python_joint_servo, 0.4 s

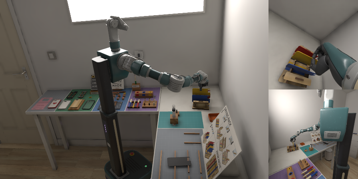R joints 50 61 -62 75 97 -38 -34, 615 -340 142, 10 6 -99, 84 52 12, 0, tips 17 37 106, 19 50 108, 7 45 63, -10 43 56, -22 42 51. Torso joints 805. Base. Camera -796 -1478 1115, 49 74 -46, 80 -59 -11
arm.servo_j([0.876, 1.072, -1.085, 1.316, 1.695, -0.666, -0.590])
arm.gripper.move(0.000)
arm.move_thumb(0.017, 0.037, 0.106)
arm.move_index(0.019, 0.050, 0.108)
arm.move_middle(0.007, 0.045, 0.063)
arm.move_ring(-0.010, 0.043, 0.056)
arm.move_little(-0.022, 0.042, 0.051)
torso.move(0.805)
base.move(0.000, 0.000, 0.000)

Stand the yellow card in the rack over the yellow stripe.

arm.servo_j([0.878, 1.061, -1.106, 1.296, 1.706, -0.646, -0.600])
arm.move_thumb(0.020, 0.051, 0.098)
arm.move_index(0.023, 0.037, 0.098)
arm.move_ring(-0.010, 0.043, 0.055)
arm.move_little(-0.021, 0.042, 0.051)
